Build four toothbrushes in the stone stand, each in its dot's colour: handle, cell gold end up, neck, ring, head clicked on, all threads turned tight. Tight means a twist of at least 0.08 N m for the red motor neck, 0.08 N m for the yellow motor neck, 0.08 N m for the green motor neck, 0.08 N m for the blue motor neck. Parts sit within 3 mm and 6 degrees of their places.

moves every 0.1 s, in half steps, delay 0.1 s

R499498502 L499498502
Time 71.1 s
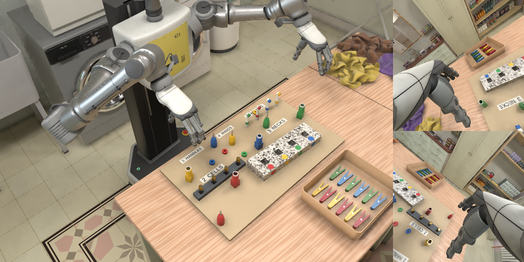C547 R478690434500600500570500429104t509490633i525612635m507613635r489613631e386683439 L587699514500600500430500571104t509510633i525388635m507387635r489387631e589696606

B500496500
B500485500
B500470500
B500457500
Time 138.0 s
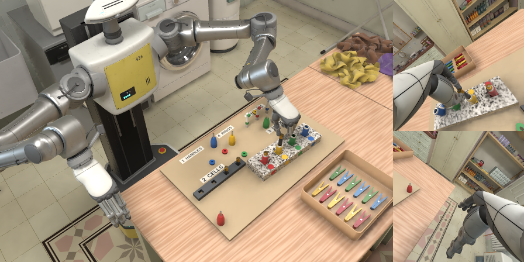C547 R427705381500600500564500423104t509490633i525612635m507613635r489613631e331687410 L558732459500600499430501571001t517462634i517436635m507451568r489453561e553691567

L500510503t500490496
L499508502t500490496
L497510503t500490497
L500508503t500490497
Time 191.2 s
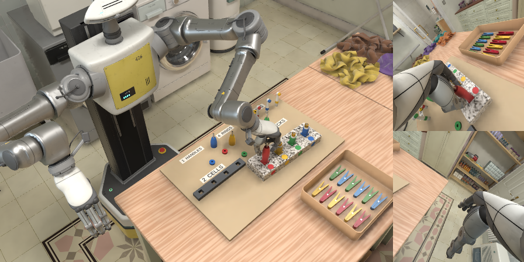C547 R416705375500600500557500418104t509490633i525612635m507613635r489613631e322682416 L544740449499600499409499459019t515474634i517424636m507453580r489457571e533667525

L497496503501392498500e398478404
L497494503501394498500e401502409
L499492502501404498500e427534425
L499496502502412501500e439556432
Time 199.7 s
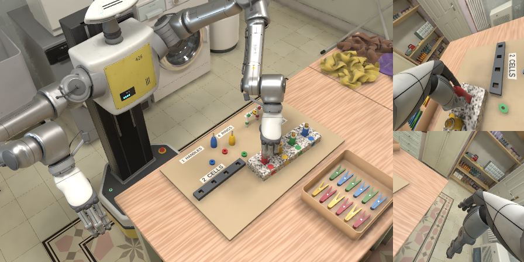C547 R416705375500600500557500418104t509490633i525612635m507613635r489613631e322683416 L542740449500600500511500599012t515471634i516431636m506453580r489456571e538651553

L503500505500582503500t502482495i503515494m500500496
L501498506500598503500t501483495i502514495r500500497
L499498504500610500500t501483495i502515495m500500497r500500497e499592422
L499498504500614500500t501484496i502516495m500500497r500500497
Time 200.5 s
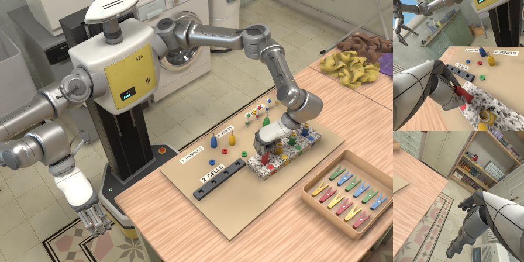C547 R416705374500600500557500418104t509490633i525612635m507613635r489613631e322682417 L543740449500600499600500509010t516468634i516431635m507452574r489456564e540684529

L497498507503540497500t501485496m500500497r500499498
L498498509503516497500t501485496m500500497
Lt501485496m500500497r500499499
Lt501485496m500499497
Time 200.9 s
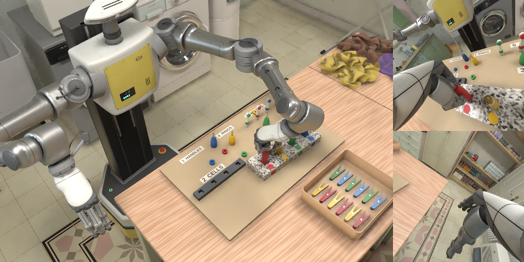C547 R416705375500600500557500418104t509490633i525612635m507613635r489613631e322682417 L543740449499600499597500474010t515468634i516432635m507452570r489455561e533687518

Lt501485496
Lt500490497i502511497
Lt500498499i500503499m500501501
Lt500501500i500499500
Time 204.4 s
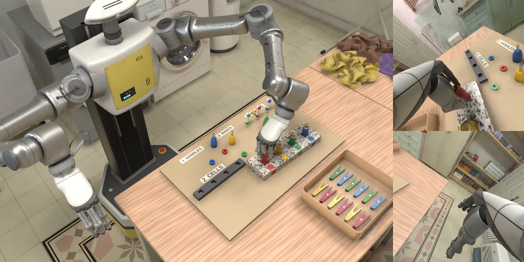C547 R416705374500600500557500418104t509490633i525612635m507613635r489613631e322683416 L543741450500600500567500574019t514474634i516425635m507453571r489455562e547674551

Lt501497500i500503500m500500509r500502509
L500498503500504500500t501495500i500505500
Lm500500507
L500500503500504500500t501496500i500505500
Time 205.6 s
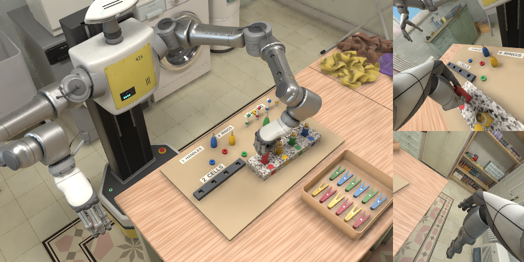C547 R416705374500600500557500418104t509490633i525612635m507613635r489613631e322682417 L543741450500600499598500520009t516467634i516431635m507453576r489457568e543683536

L499498504501574498500t501485496i503518495m500500497r500500497
L499498504501550498500t501485496m500500497r500499497
L499498504501528498500t501484496m500500497r500499497
Lt501484495m500500497r500499497
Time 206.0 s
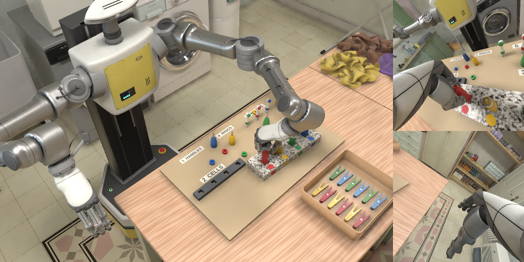C547 R416705374500600500557500418104t509490633i525612635m507613635r489613631e322682417 L544741450499600499597501477010t516468634i516431635m507452573r489456564e534686520

Lt501484495m500500497r500499497
Lt501484495m500500497
Lt501484495m500500497r500499499
Lt500492498i501509498m500500499
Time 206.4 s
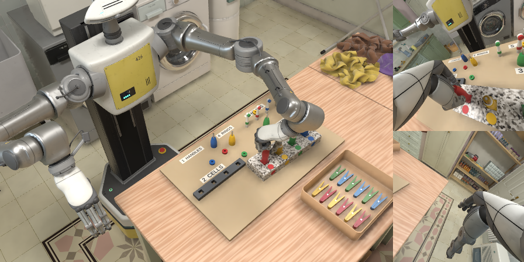C547 R416705375500600500557500418104t509490633i525612635m507613635r489613631e322682417 L544741450500600500597500474010t516468634i516431636m507452570r489455561e533687518

Lt500501500i500501500m500500502r500501501
Li500499500m500500502r500501501
hold
Lt500501500i500499500
hold
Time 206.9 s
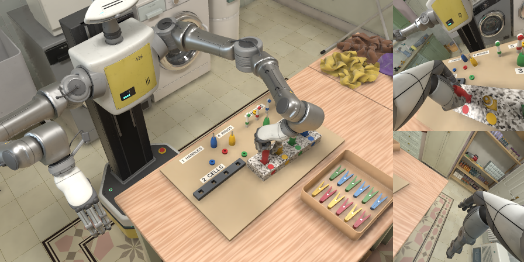C547 R416705375500600500557500418104t509490633i525612635m507613635r489613631e322682417 L544740450500600500597500474013t515470634i516429636m507452571r489455561e533686518

Lt500502500i500499500
hold
hold
Lt500499500
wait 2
L499496504t500502500i500497500
L499492504500498500500t499504500i500496500m500500502r500501504
L499478504m500500503r500501506
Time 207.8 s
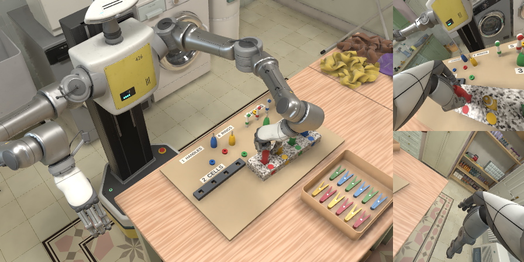C547 R416705375500600500557500418104t509490633i525612635m507613635r489613631e322682417 L544740450500600500597500474016t515472634i516426636m507452571r489455562e533686518

L498460506r500501506e488476493
L498432506m500500502r500500505
L495416509498498499500m500500502r500500504
L476430527498490499500m500500502e520452542
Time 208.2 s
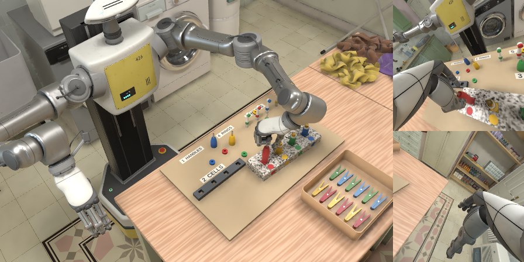C547 R416705375500600500557500418104t509490633i525612635m507613635r489613631e322682417 L544730450500600500597500475020t514474634i516424636m507452574r489456569e532681518

L454462553500480500500m500500502e551456593
L439500574500472503500m500500502e562470620
L433526582500470503500m500500502
L429540581500468503500m500500502
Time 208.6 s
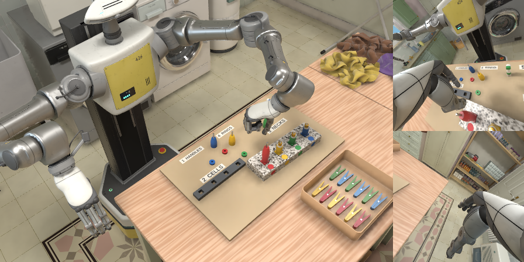C547 R416705375500600500557500418104t509490633i525612635m507613635r489613631e322682417 L534725461501600500599499489020t514474634i516424636m507453577r489456571e540672535

L428544578500468503500m499500502e534498607
L433548572499470504500m499500502e524498591
L444550563497476503500m500500502e516502572
L463544545499484502500
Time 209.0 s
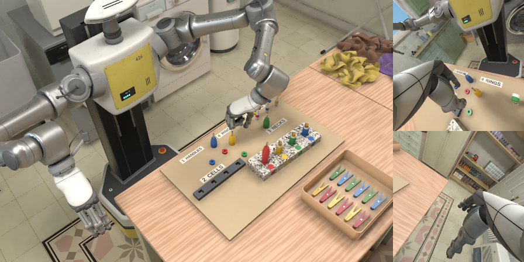C547 R416705375500600500557500418104t509490633i525612635m507613635r489613631e322683417 L520734476501600500599499511020t514475634i516424636m506453579r489456571e548670558

L480536525500490503500m500500501
L492522509
hold
L499498504
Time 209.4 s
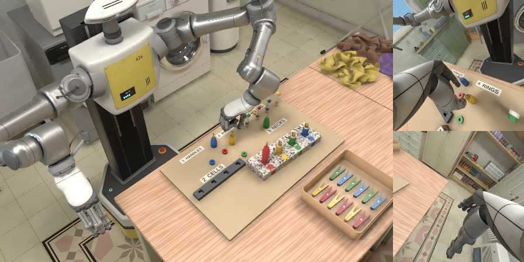C547 R416705374500600500557500418104t509490633i525612635m507613635r489613631e322683416 L516741480500600500599500517020t514475634i516423636m507453580r489456571e549672565

hold
L499500504
L500508503
L502518501
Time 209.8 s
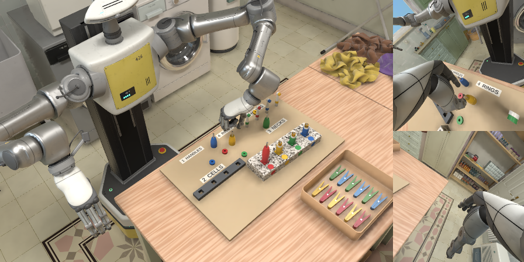C547 R416705375500600500557500418104t509490633i525612635m507613635r489613631e322683416 L516741480500600500599500517020t514475634i516423636m507453580r489456571e549672565

L502530501
L500540503
L499548504e503520490
L499550504
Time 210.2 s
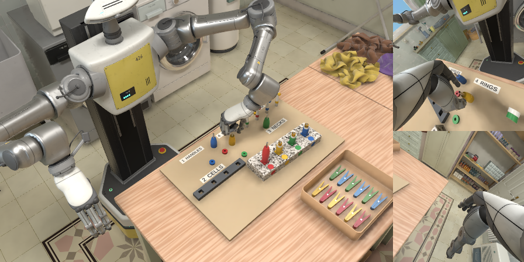C547 R416705375500600500557500418104t509490633i525612635m507613635r489613631e322683416 L516748480500600500599500517020t514475634i516423636m507453580r489456571e550675564

L500544503
L500536503
L500526503
L500518503
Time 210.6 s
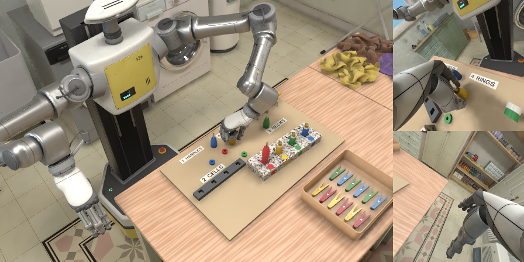C547 R416705375500600500557500418104t509490633i525612635m507613635r489613631e322683416 L516757480500600500599500517020t514475634i516423636m507453580r489456571e551679563

hold
hold
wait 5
Lt501497500i500506499
L500498503500498500500t501496500i500507499
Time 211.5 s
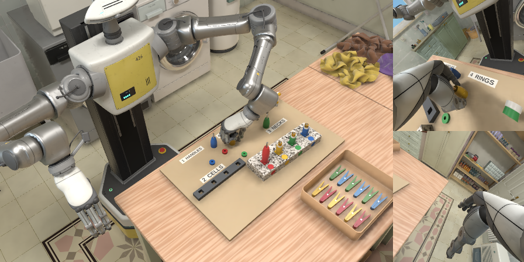C547 R416705375500600500557500418104t509490633i525612635m507613635r489613631e322683416 L516758480500600500599500517020t514475634i516423636m507453580r489456571e551681562

Lt501496500
L499500504498498499500t501496500i500504500
L497500503498498499500i500504500
L499496502500496500500t500499500i500501500
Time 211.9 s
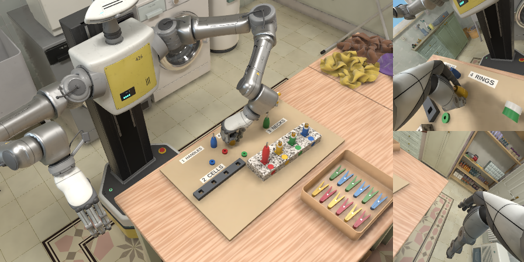C547 R416705375500600500557500418104t509490633i525612635m507613635r489613631e322683416 L516758480500600500598500518013t515470634i516430635m507453580r489456571e551681563

L502484501t500494498i501506498m500500498r500500499
L506470499t501488497i502511497m500500496r500500497
L521454494t501487496i502513496e495480493
L539444483499502502500t501486497i502513496m500500497r500500497
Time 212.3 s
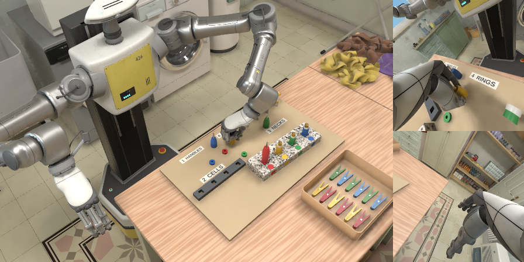C547 R416705375500600500557500418104t509490633i525612635m507613635r489613631e322683416 L517756480500600500598500519011t515469634i517431635m507453578r489456570e551679564

L562442471t501487497m500500497r500500497
L577448462t501487497i501513496m500500497r500500497
L584452460t501487496m500500497r500500497e491500451
L584454460500502500500t501487496m500500497r500499497e487498440
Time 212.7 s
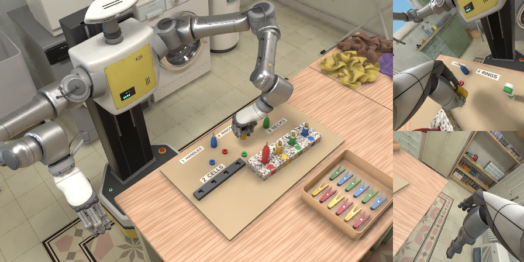C547 R416705375500600500557500418104t509490633i525612635m507613635r489613631e322683416 L528744474499600499598501519010t515469634i517432635m507453574r489456566e550677560

L584452460500502500500t501487496m500500497r500499497e483502432
L582454459500502500500t501487496m500500497r500499497e479508421
L578464461500502500500t501487497m500500497r500499498e473512416
L572476466t501487497m500499498e468514412
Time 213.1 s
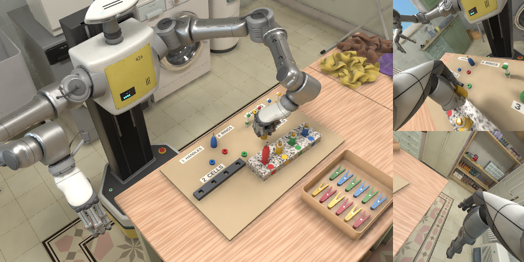C547 R416705375500600500557500418104t509490633i525612635m507613635r489613631e322683417 L546735465498600499598502517010t515469634i516432635m507453570r489455562e547677548

L552496478t501487497m500499498r500498499e473516426
L530510488t501487496
L513514497t501487496
L503508503t501487496
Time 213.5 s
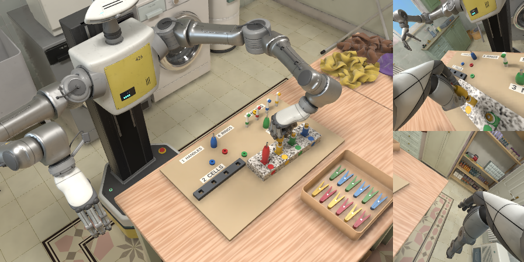C547 R416705374500600500557500418104t509490633i525612635m507613635r489613631e322682417 L557733459497600499599503517011t515469634i516432635m507452568r489453560e542680535

L499504504t501487497
Lt500487497
Lt500487497
Lt500487496
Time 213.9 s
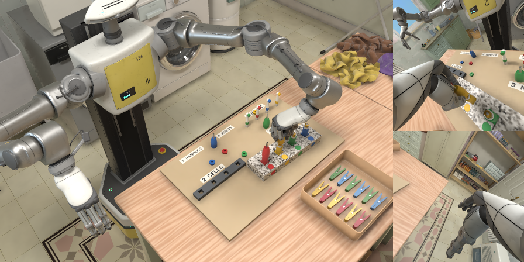C547 R416705375500600500557500418104t509490633i525612635m507613635r489613631e322682417 L558734459498600499599502517011t515469634i516432635m507452567r489453560e542681534

Lt500487496
L499502502502500501500t500487496
L497506500506500502500t500487496
L497512500t500487497
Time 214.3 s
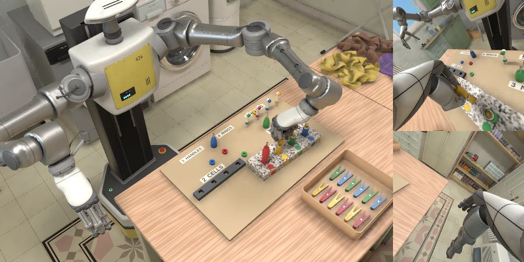C547 R416705375500600500557500418104t509490633i525612635m507613635r489613631e322682417 L558735459498600500599502517011t515469634i516432635m507452567r489453560e542681534

L499514502t500487497
L499516504t500487497
L499514504t500487496
L499510504t500487496
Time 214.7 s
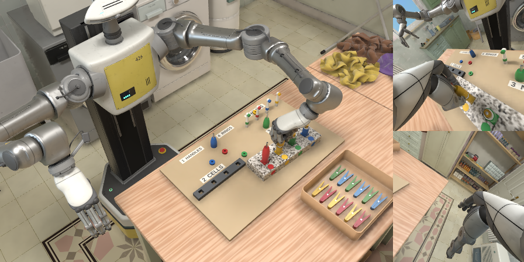C547 R416705374500600500557500418104t509490633i525612635m507613635r489613631e322682417 L558738458497600502599503517011t515469634i516432635m507452567r489453560e541683532

L499506504500506500500t500487496
L497502503498540499500t500487496
L497498503498568499500t500487497e423514383
Re507504495 L496498502501554498500t500487497
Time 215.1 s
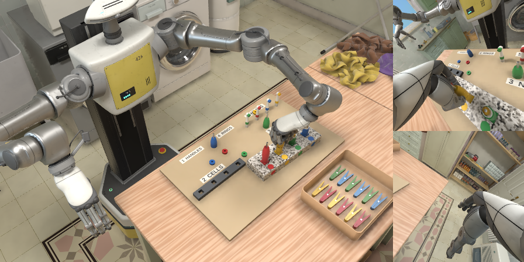C547 R416705375500600500557500418104t509490633i525612635m507613635r489613631e322682417 L558739459498600502600502506011t515469634i516432635m507452567r489453560e539685528

R499500502500502500500 L496496502501524498500t500487497
Lt500487496
Lt500487496
L496498507501500498500t500487496
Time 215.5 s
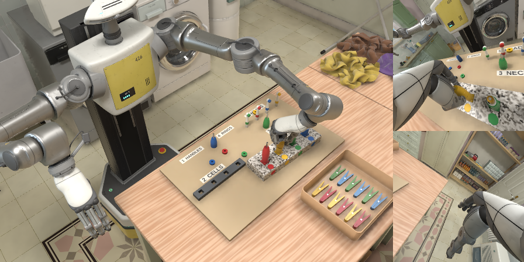C547 R416705374500600500557500418104t509490633i525612635m507613635r489613631e322682417 L558739458498600503598503482011t515468634i516431635m507452567r489453560e530685516

Lt500487496
Lt500487496
Lt500487497
Lt500487497
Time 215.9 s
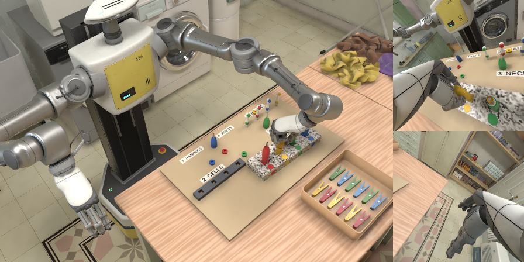C547 R416705375500600500557500418104t509490633i525612635m507613635r489613631e322682417 L558739458498600503598502482011t515469634i516432635m507452567r489453560e530685515

R500496503 Lt500487497
Lt500487496
Lt500487496e487500481
Lt500492498i502508498
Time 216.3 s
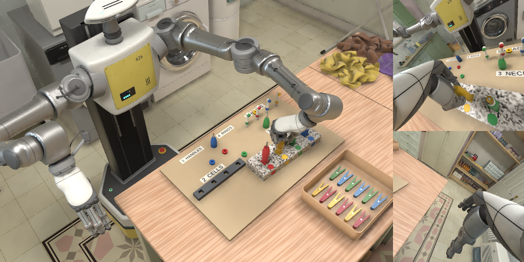C547 R416705375500600500557500418104t509490633i525612635m507613635r489613631e322682417 L558739458498600503598502482011t515469634i516432635m507452567r489453560e530685515

L496498505500498500500t500499500i500501500
L497500507500494500500t500501500i500499500
L497500507500492500500
L499498507498476499500t500501500i500499500e522484530
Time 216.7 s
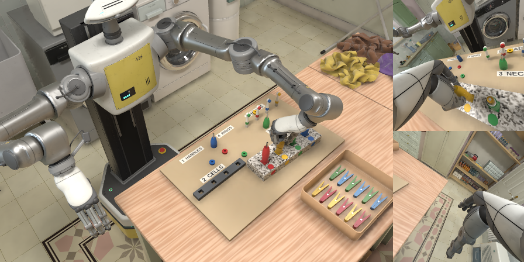C547 R416705374500600500557500418104t509490633i525612635m507613635r489613631e322682417 L558739458498600504599502484013t515470634i516430635m507452567r489453560e529684515

L498500506498440499500t500501500
L501500508497408500500t500504500i500496500e584480638
L501496511497394500500
L501494508496392499500t500502500m500501503r500501503e558484648
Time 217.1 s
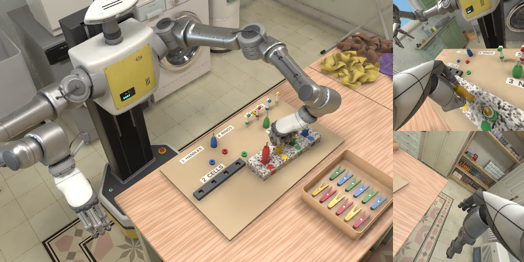C547 R416705374500600500557500418104t509490633i525612635m507613635r489613631e322682416 L558740458498600503598501521015t515472634i516428635m507452567r489453560e540679532

L497494503496392499500m500502507r500501505
L497494500494392498500i500499500m500502508r500501506e514446604
L497496503496394499500m500500507r500501506
L497496503497402497500m500499505r500502505e470398537
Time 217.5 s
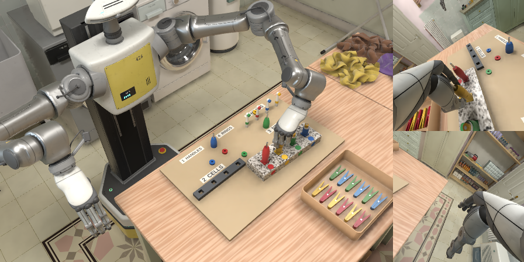C547 R416705375500600500557500418104t509490633i525612635m507613635r489613631e322682417 L558740459499600502555499583018t515474634i516425635m507454574r489454565e548671558

L497498503497420497500m500499504r500502504
L496496502497438497500e442392466
L497498500498444499500
L503496503498450499500e411398420
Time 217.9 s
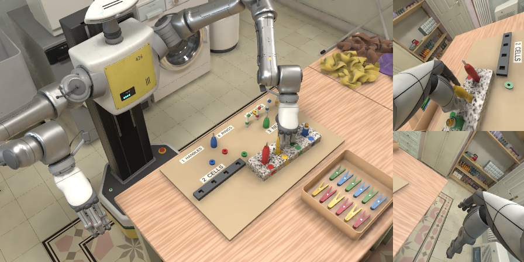C547 R416705375500600500557500418104t509490633i525612635m507613635r489613631e322682416 L558740459499600500500500600019t515474634i517425635m507453579r489456571e540650561

L503494505500462497500e449448456
L498498506501474498500
L498500506500480500500
L502500504497480500500
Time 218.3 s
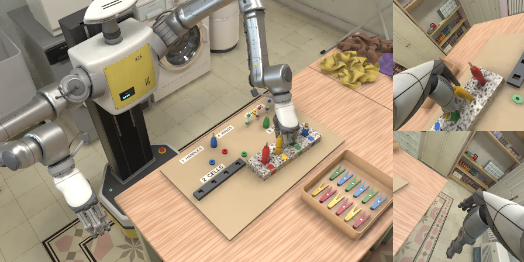C547 R416705374500600500557500418104t509490633i525612635m507613635r489613631e322682416 L558739459500600501472499596019t515474634i517425635m507453580r489457571e530637552

L500498503498480499500
L499498502498480499500e523528516
L497498500500480500500e520526511
L500500503500480500500
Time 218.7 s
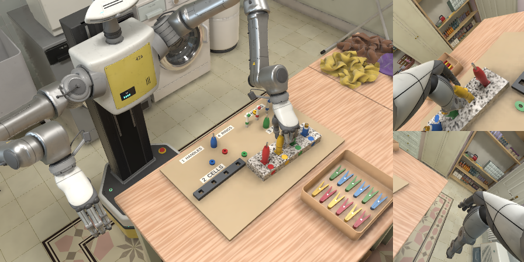C547 R416705375500600500557500418104t509490633i525612635m507613635r489613631e322682416 L558739459500600500458500591019t515474634i517425635m507453580r489457571e535643558

L500498503500480500500e513520503
L500498503500478500500
L499498504500454500500e519534495
L497500503500422500500
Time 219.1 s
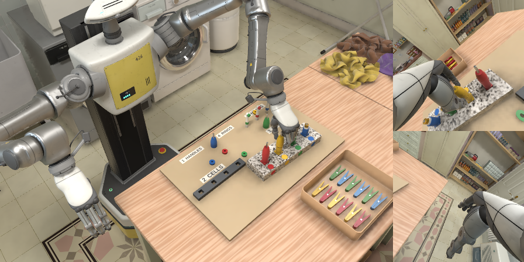C547 R416705375500600500557500418104t509490633i525612635m507613635r489613631e322682416 L558739459500600500445500583019t515474634i517425635m507453580r489457571e538646560

L500500503500400500500
L499498502500394500500
L499498502501392498500
L499498502501392498500e452500394
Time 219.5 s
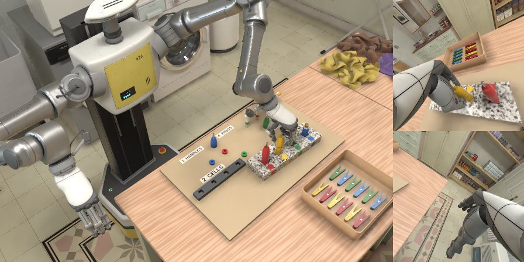C547 R416705375500600500557500418104t509490633i525612635m507613635r489613631e322682416 L558739459499600499406499533019t515474634i517425635m507453580r489457571e537649550

L497498503501392498500
L497496503503394500500
L497498503503394500500e459536405
L497500503503392500500e455542407
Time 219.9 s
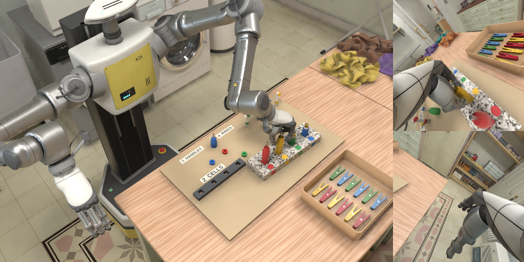C547 R416705374500600500557500418104t509490633i525612635m507613635r489613631e322682416 L558739459500600499409499459019t515474634i517425635m507453580r489457571e528651531

L497500503503392500500e457552411
L499498502502392501500
L497498500500400500500
L497500503502410501500e474574443
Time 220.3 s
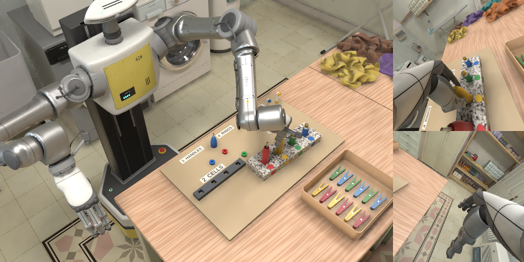C547 R416705374500600500557500418104t509490633i525612635m507613635r489613631e322682416 L558739459500600499464500407019t515474634i517425635m507453580r489457571e521660515

L499500504502424501500e458562437
L497498503500454500500
L497496500e478520477
hold
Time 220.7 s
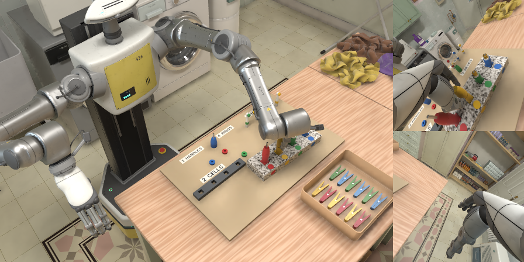C547 R416705374500600500557500418104t509490633i525612635m507613635r489613631e322682416 L558739459500600500516500401019t515474634i517425635m507453580r489457571e516669506

hold
hold
hold
hold
L498498506
